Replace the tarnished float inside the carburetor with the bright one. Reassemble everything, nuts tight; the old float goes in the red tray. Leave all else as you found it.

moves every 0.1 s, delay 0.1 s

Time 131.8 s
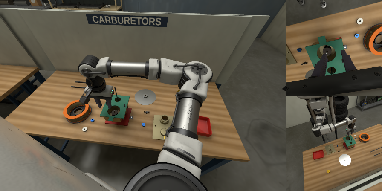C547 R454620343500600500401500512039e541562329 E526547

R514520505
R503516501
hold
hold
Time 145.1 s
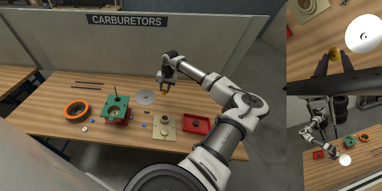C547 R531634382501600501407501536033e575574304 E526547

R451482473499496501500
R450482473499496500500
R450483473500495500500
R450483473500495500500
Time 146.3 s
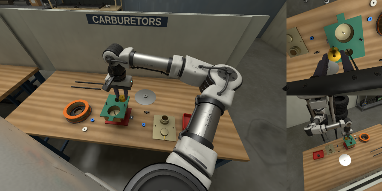C547 R468612349501600500401501516033e553559321 E526547

R470530484500496501500
R484538491
R494533496500498500500
R500518500
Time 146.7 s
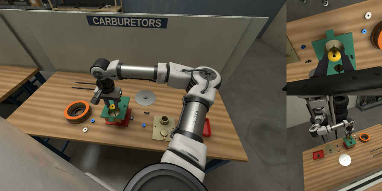C547 R460626345500600500401500512033e547567326 E526547

hold
hold
hold
R500501501
R500502501
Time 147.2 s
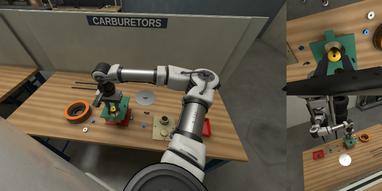C547 R460628345500600500401500512033e548568326 E526547

R500504500
R500507500
R500510500
R500513500
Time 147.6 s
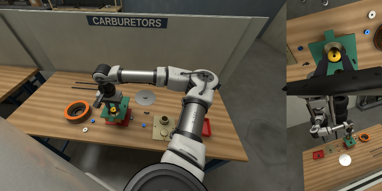C547 R460631345500600500401500512033e548569326 E526547

R500514500
R500515500
R500514500
R500512500
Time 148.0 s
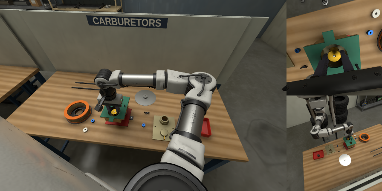C547 R460637345500600500401500512033e547572327 E526547

R500508500
hold
hold
R500500500500500500506
hold
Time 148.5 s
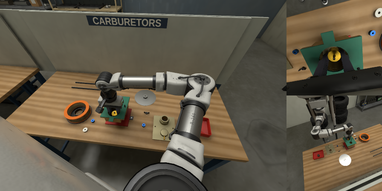C547 R460639345500600500401500512033e547573327 E526547

hold
hold
R500498500
R500488500
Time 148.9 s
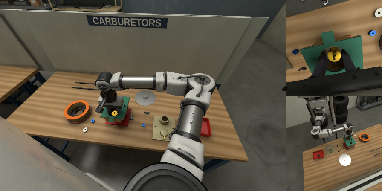C547 R460639345500600500401500512039e547573327 E526547

R499477500
R496467498
R489463496
R474473492
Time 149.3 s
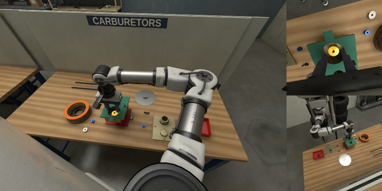C547 R458627344500600500401500512039e546567327 E526547

R459487487
R450501484
R448507483500501500500
R449512484
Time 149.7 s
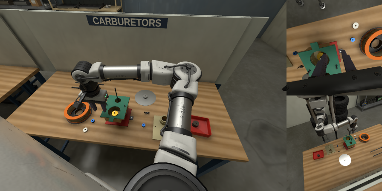C547 R442624339500600500401500512039e534564331 E526547

R450515484
R455524486
R461533488
R471543491
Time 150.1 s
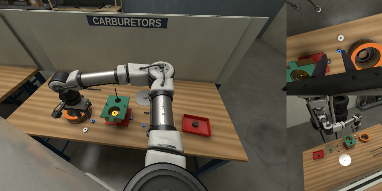C547 R423632334501600500401501513039e514567336 E526547

R481546494
R491541497e489525501
R496531499
R499517500
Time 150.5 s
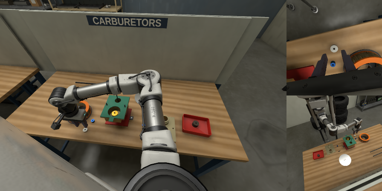C547 R416649331500600500401500513039e504576337 E526547

R500506500
hold
hold
R500510500
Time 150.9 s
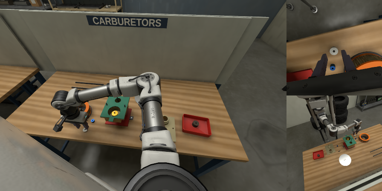C547 R416652331500600500401500513039e504579337 E526547

R500519500
R500520500
R500514501
R500508501
